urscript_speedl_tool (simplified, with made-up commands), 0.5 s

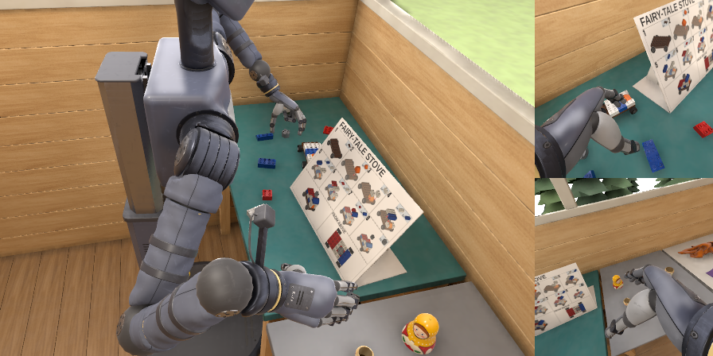R 117 580 393, 24 71 66, 94 0 -34, 96, tips 15 -12 123, 21 106 124, 4 106 125, -13 107 122, -28 104 102. L 108 807 1153, -1 90 -43, -100 0 4, 80, tips 15 1 124, 24 -94 126, 7 -94 125, -10 -41 66, -22 -39 59. Base. Camera 1723, 3 67 74, 100 -5 0

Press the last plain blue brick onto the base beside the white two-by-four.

right: speedl(in_tool([0.000, 0.000, 0.000, 0.00, 0.00, 0.00]), a=5)
right: rq_move(0)
right: set_thumb([0.000, 0.000, 0.000])
right: set_index([0.000, 0.000, 0.000])
right: set_middle([0.000, 0.000, 0.000])
right: set_ring([0.000, 0.000, 0.000])
right: set_little([0.000, 0.000, 0.000])
left: speedl(in_tool([0.002, 0.084, 0.072, -0.03, 0.19, 0.06]), a=5)
left: rq_move(42)
left: set_thumb([0.000, 0.000, 0.000])
left: set_index([0.000, 0.000, 0.000])
left: set_middle([0.000, 0.000, 0.000])
left: set_ring([0.000, 0.000, 0.000])
left: set_little([0.000, 0.000, 0.000])
set_base([0.000, 0.000, 0.000])
